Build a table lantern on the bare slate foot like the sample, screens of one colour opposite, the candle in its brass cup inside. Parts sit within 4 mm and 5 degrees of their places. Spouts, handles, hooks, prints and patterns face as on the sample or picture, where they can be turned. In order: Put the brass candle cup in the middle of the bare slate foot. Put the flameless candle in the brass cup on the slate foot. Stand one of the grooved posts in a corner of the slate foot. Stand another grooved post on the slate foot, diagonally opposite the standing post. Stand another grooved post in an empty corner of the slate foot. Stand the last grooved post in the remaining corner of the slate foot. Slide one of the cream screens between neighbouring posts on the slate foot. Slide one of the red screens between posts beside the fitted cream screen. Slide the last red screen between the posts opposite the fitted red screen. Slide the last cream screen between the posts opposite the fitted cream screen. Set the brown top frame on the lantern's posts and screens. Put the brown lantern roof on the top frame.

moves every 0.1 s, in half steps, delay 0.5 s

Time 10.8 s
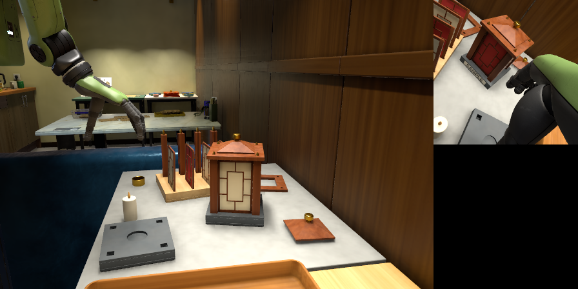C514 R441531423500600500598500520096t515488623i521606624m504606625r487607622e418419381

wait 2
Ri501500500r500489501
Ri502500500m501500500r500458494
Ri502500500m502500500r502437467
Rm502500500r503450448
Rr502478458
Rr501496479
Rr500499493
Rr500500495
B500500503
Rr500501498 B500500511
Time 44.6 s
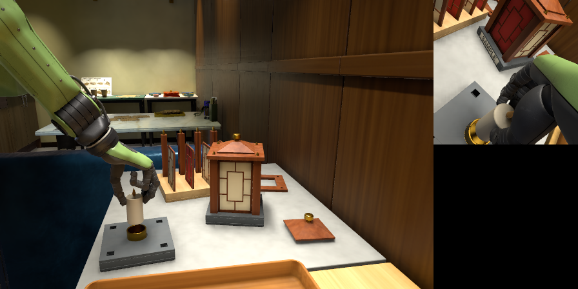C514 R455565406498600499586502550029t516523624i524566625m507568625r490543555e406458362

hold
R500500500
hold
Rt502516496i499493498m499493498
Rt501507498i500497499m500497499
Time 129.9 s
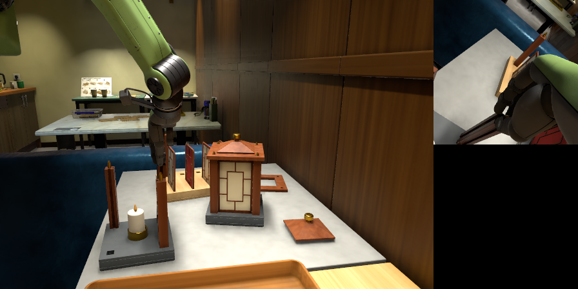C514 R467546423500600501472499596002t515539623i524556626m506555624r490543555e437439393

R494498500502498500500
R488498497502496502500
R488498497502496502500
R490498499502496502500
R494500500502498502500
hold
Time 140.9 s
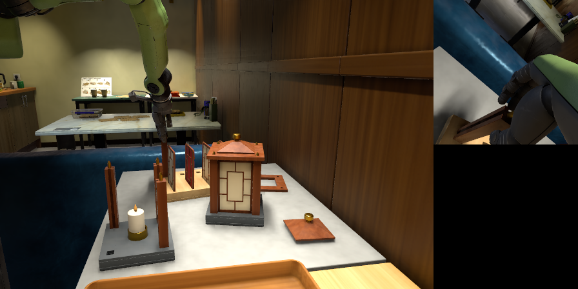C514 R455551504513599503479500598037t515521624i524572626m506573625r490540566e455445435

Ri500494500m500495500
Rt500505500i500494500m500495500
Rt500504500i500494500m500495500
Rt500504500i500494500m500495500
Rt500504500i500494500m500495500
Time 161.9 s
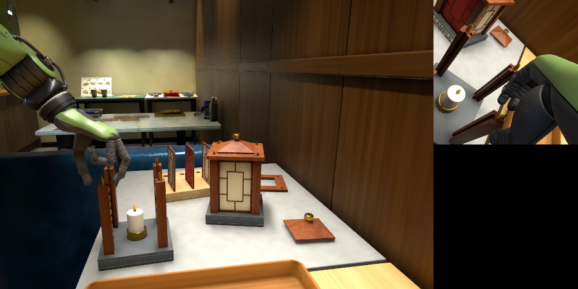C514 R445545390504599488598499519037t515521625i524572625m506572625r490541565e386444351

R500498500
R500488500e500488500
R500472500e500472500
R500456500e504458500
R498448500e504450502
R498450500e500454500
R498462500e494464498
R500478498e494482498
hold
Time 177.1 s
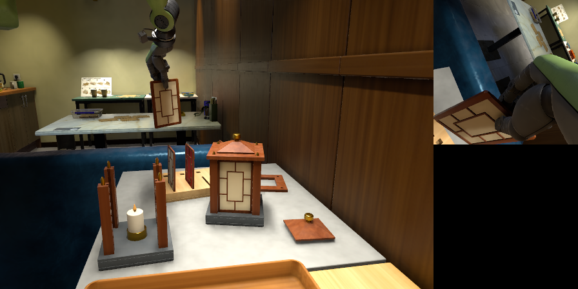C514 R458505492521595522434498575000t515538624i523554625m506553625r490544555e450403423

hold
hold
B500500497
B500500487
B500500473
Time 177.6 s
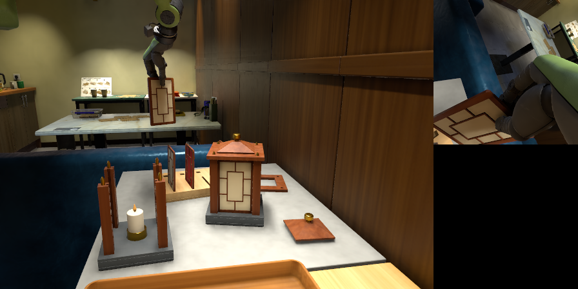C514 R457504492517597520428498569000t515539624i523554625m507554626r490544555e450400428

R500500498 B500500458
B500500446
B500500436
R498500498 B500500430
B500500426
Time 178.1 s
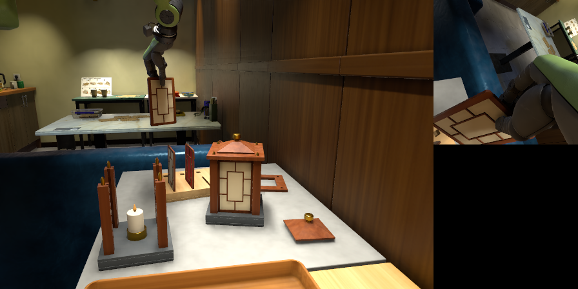C514 R458504488518597519431498572000t515539624i523554625m506554625r490544555e449400423

R500500500 B500500425
B500500427
B500500432
B500500440
B500500450
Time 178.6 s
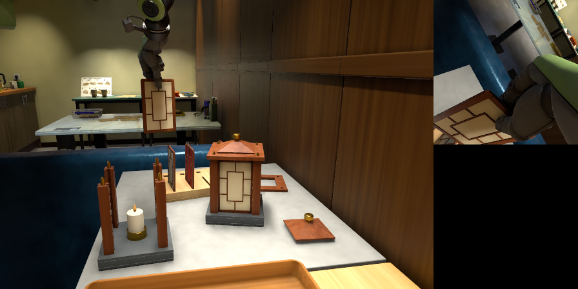C514 R459504457522596515449498586000t515539624i523554625m506554625r490544555e436400396

B500500462
R500500504 B500500476
B500500490
R502498504
R502498504
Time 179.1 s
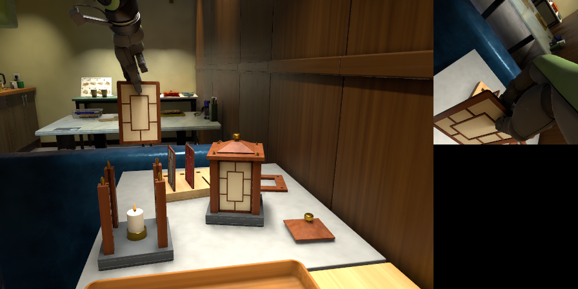C514 R453504426525596509471498596000t515539624i523554625m506554625r490544555e416400373

hold
hold
hold
R498498496506502498500
R499498492510502499500
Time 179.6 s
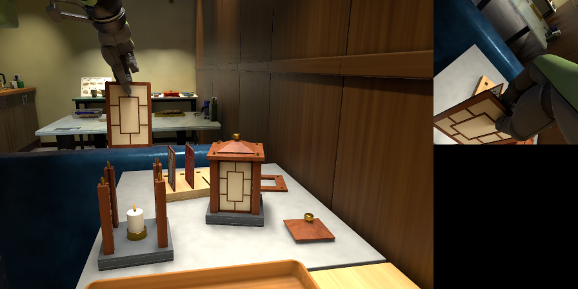C514 R451504421525596508476498597000t515539624i523554625m506554625r490544555e412400369

R499500490510502499500
R499500492508502499500
R498500498506502498500
hold
hold
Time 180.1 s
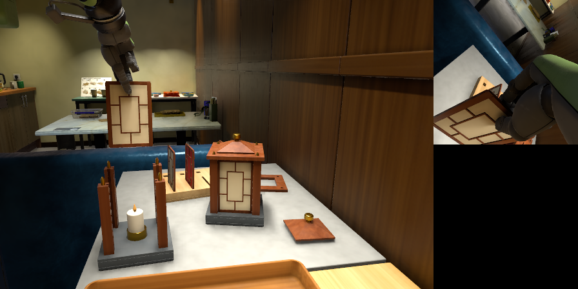C514 R451504420526596511476495597000t515539624i523554625m506554625r490544555e410402367

hold
R500500500
R500510500e500510500
R500526500e500528500
R500540500e500540500
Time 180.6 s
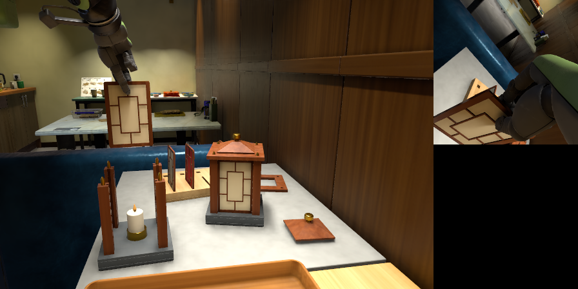C514 R451504419527595515477491597000t515539624i523554625m506554625r490544555e407405364

R502544500e500542500
R502538502t501514495i499493497m499491495e500540500
R500524502e500526500
hold
hold
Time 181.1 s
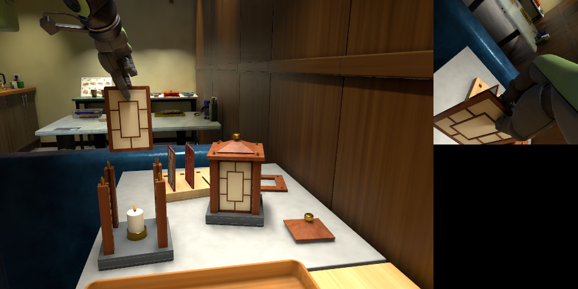C514 R451509419527595515477491597000t515539624i523554625m506554625r490544555e407410364

hold
R500500500
hold
hold
R500500502498500500500
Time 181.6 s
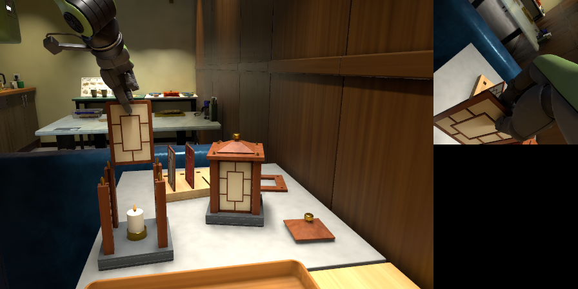C514 R451514419527595515477491597000t515539624i524553625m506554625r490544555e407415364

R502500502
R500500500498500500500
R500500500
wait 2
R500502500
R500508500e502508502
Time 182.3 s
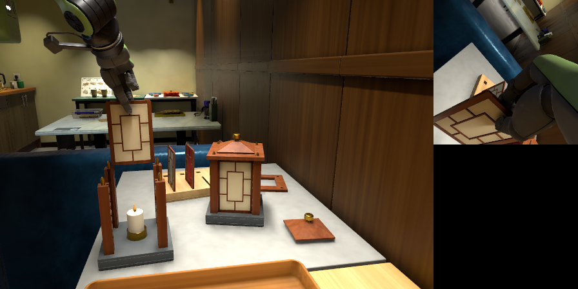C514 R451514420527595514477492597000t515539624i524553625m506554625r490544555e408415364

R500514502e502514502
hold
hold
hold
R498500500
hold
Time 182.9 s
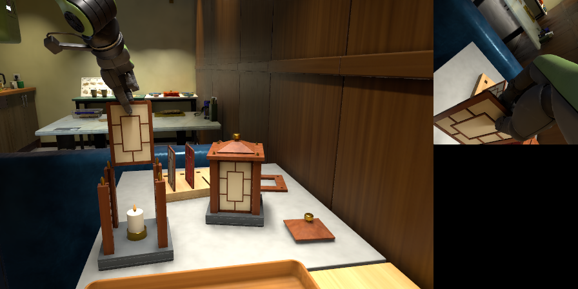C514 R451515419527595514477492597000t515539624i524553625m506554625r490544555e408416365

hold
R500506500e502506502
R500520500e502518502
R500536500e502534502
R500548500e502544500
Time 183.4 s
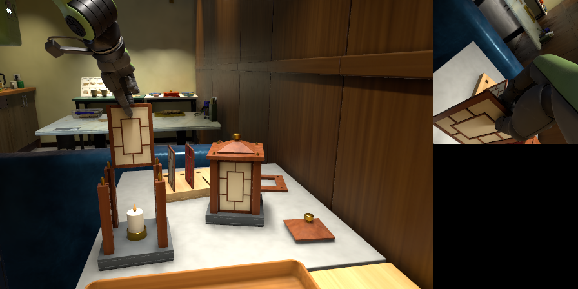C514 R451516420527595514477492597000t515539624i524553625m506554625r490544555e408416365

R502556502e502548500
R502554502t502514495e502546500
R502550502e502544500
R502546502e502544500
R502548502e502544500
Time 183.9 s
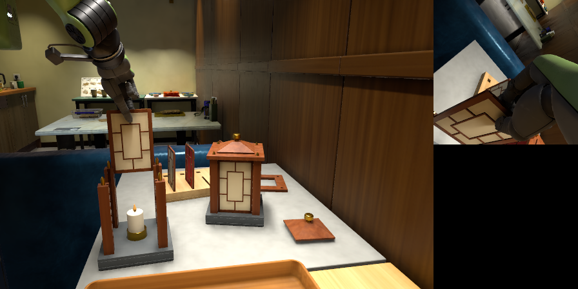C514 R451522419527595514477492597000t515539624i524553625m506554625r490544555e408423365

R502546502e502544502
R502546502e502542502
R502538502e502540502
R502524502e502528502
R502510502e502512502
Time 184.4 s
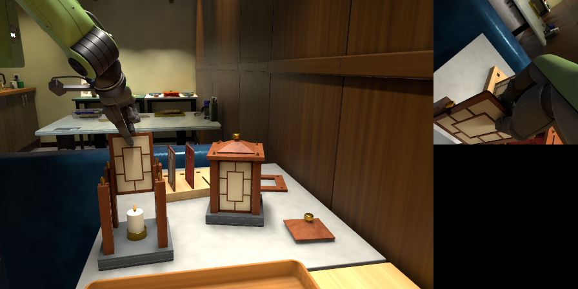C514 R451535419527595513477493597000t515538624i524553625m506554625r490544555e408436364

hold
hold
hold
R500508500e500506500
R500522500e500520500
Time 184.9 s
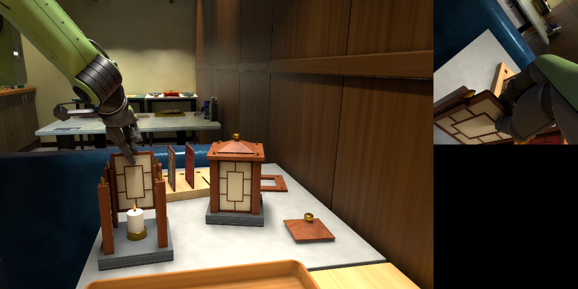C514 R451544419527595514477492597000t515538624i524553625m506554625r490544555e408445365

R500536500e500534500
R500540500e500540500
R500532500e502534502
R500518500e502518502
hold
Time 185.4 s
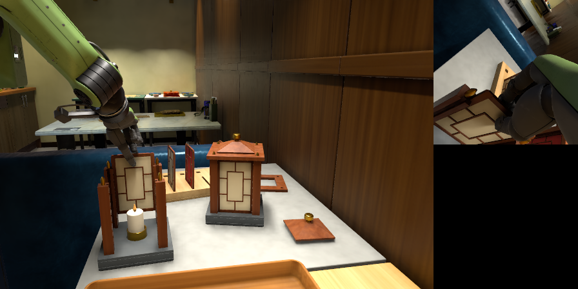C514 R451546419527595514477492597000t515538624i524553625m506554625r490544555e408447365

hold
R500500500
hold
Rt502512496i498494498m500493497
Rt501505498i499497499m500497498
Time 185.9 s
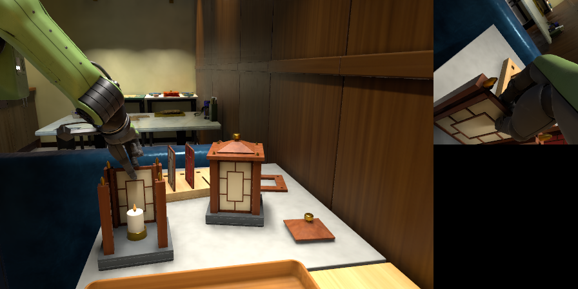C514 R451553419527595514477492597000t515538624i524553625m506554625r490544555e408453365

Rt500499500i500501500m500501500
Rt500498500i500502500m500502500
Rt500497500i500503500m500503500
Rt500496500i500504500m500504500
Rt500492500i500510500m500509500r500498504
Rm500508500r500499505
Rm500506500r500499505
Rr500499505
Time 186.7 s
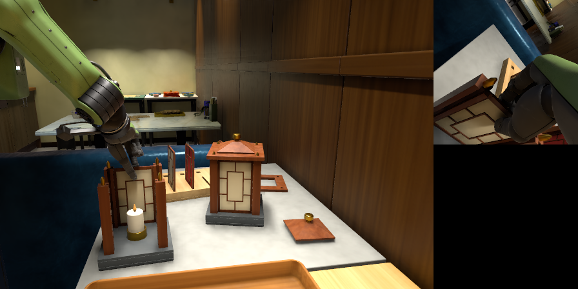C514 R451553419527595514477492597004t515536624i524555625m506556625r490544555e408453365

Rr500499505
Rr500499504
Rr500499503
hold
hold
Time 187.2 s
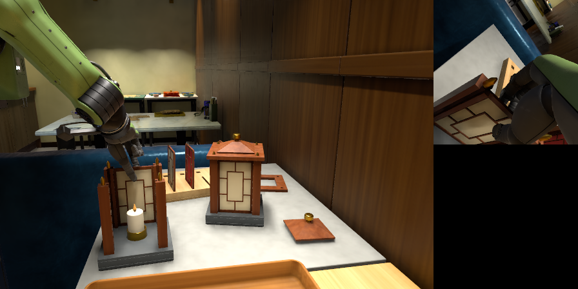C514 R451553419527595514477492597022t515528624i524565625m506565625r490542561e408453365

R500498500
R500486500e502486502
R500470500e502468502
R498454500e502456502
R498446502e500452502
R498442500e500450502
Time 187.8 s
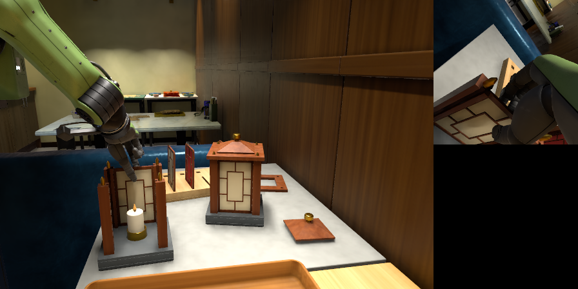C514 R451553419527595514477492597023t515528624i524566625m506566625r490540566e408453365

R496450498e502454502
R496460498e502458500
R496472498e502466500
hold
hold
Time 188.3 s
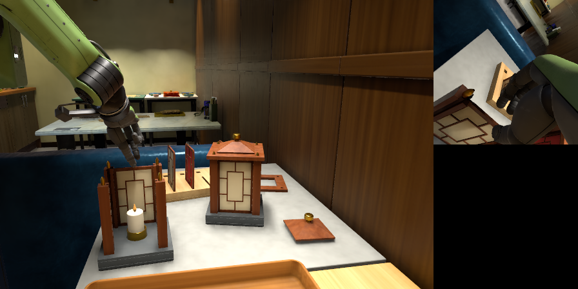C514 R452541420526595515477491597023t515528624i524566625m506566625r490540566e408442365

hold
hold
hold
B500500502
B500500512
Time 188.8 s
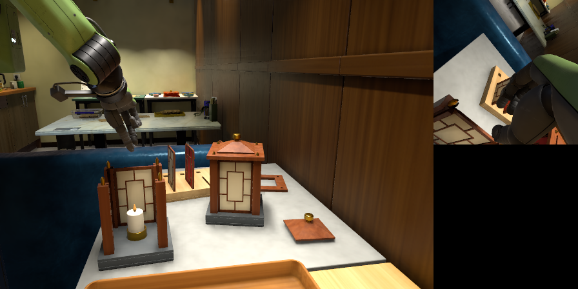C514 R451535419527595514477492597023t515528624i524566625m506566625r490540566e408436365

B500500528
R502500504 B500500545
B500500558
B500500567
R500500502500498500500 B500500570
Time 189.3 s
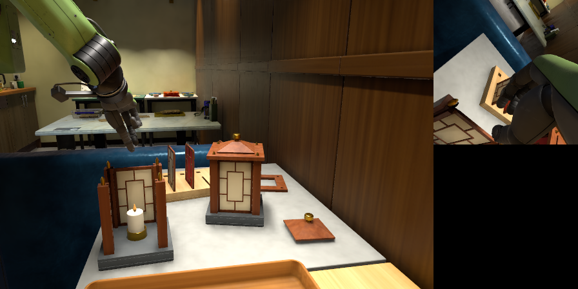C514 R452535421527595514476492597023t515528624i524566625m506566625r490540566e409435365

B500500569
B500500563
B500500555
B500500542
B500500527
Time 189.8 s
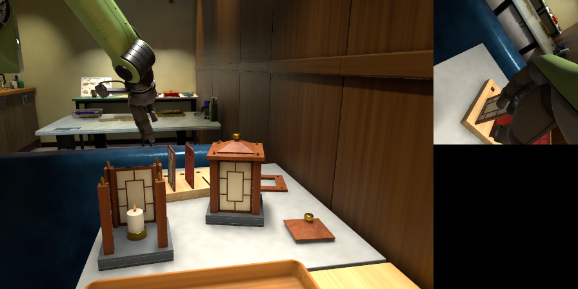C514 R458535448523595520456492589023t515528624i524566625m506566625r490540566e429435385

hold
R500500498
hold
hold
hold
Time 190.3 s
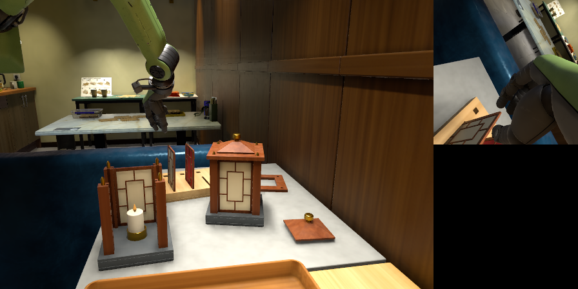C514 R460535472519595523440492580023t515528624i524566625m506566625r490540566e442435404

hold
R502500502498506502500
R504498504496512504500
R508498507494518506500
R509498509492524505500
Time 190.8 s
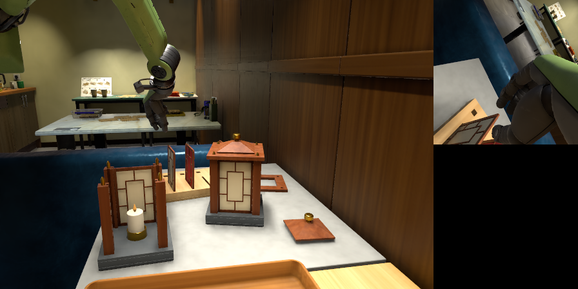C514 R460535472519595524440492580023t515528624i524566625m506566625r490540566e442435404

R511496511489530507500
R511494511489534509500
R511496509489534509500
R513496509489534509500
R513496509491536509500
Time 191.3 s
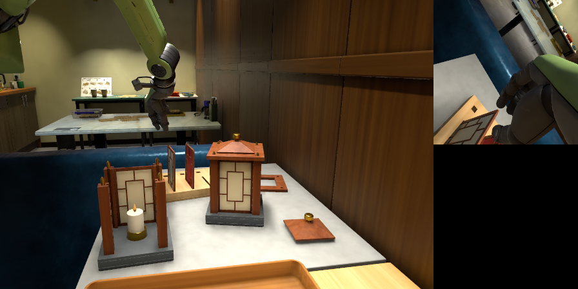C514 R461535473518597517451494587023t515528624i524566625m506566625r490540566e442434406

R513496509493536508500
R511498509493536508500
R511498509493536510500
R513498509495536510500
R515498511495538508500
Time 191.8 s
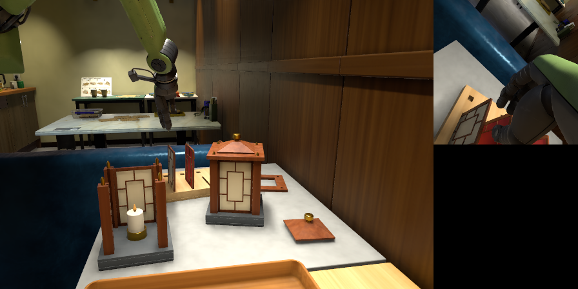C514 R464534475512599502481500598023t515528624i524566625m506566625r490540566e443430411

R513500511497538508500
R513500511497536508500
R513500509499536508500
R513498511502536506500
R513498511504538506500
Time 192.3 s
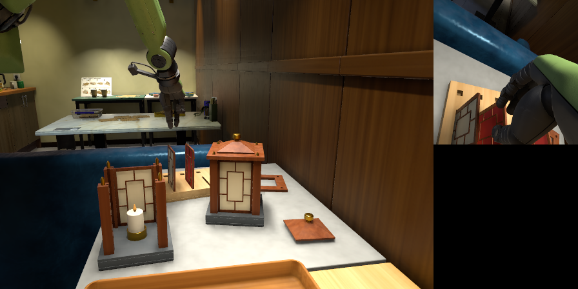C514 R468534477504600494515505599023t515528624i524566625m506566625r490540566e444426417

R513500511504538506500
R513500511504536506500
R513500511506536506500
R513500509508536507500
R513500509508536505500
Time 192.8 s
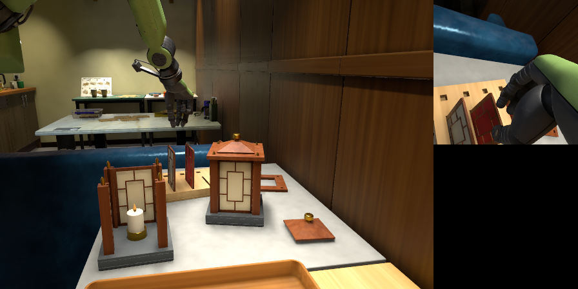C514 R471534480495600495547507588023t515528624i524566625m506566625r490540566e445424423

R513500509510536505500
R511502511510536505500
R511502511510536505500
R511500509512534503500
R512500507510530503500
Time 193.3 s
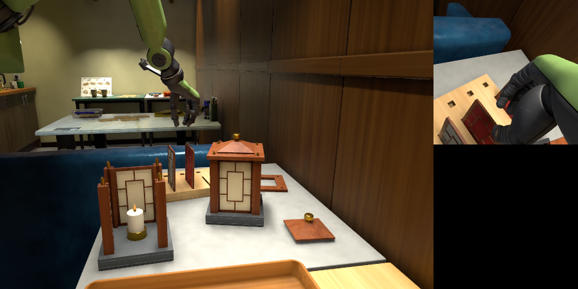C514 R475534483488599504573506568023t515528624i524566625m506566625r490540566e446423428

R508500505508524503500
R506500504506516500500
R504498504504510500500
hold
hold
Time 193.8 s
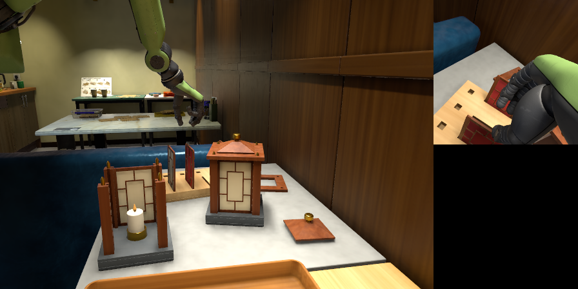C514 R478534486488598517591504542023t515528624i524566625m506566625r490540566e447423433

hold
R500504500
R500516500e500516500
R500532500e500532498
R500546500e500544502
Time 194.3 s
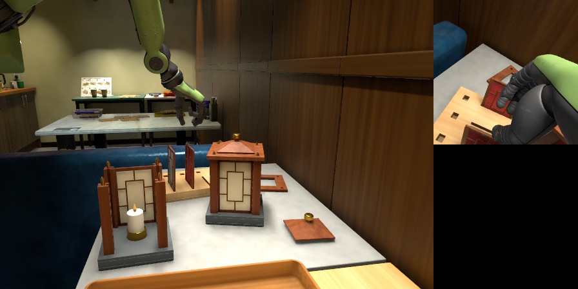C514 R479534486489597522594503534023t515528624i524566625m506566625r490540566e447423435

R500554500e503548510
R500556502e503548512
R500552502e501548508
R500548500e502546502
R500546500e500546500
R500542500e500544496
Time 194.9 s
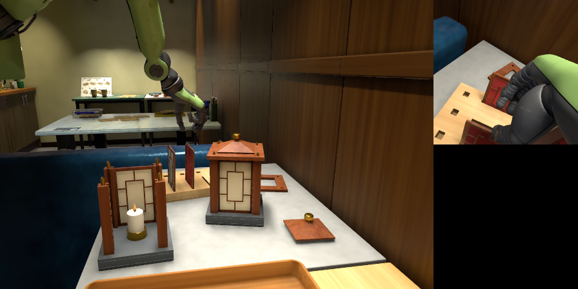C514 R479541486489597521594503534023t515528624i524566625m506566625r490540566e448432435

R500532500e497538488
R500516500e499522490
hold
hold
hold
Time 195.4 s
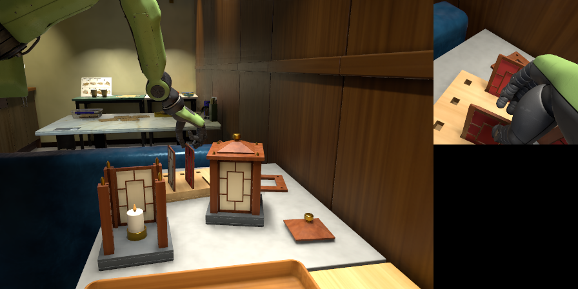C514 R479555486489597521594504534023t515528624i524566625m506566625r490540566e448444436

hold
Rt500501500i500498500m500498500
Rt500504500i500495500m500495500
hold
Ri500495500m500495500
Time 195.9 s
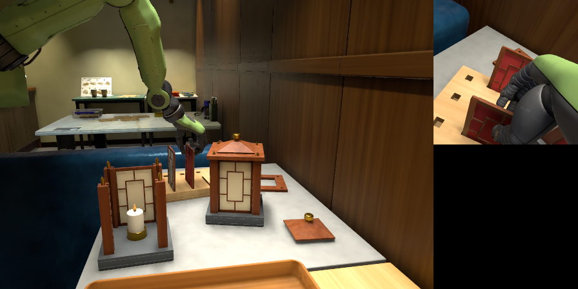C514 R479558486489597522594503534023t515528624i524566625m506566625r490540566e447447434

Rt500503500i500495500m500495500
Ri500495500m500495500
Rt500503501i500495500m500495500
Rt500503501i500495500m500495500
Rt500504500i500494500m500495500
Rt500506500m500496500
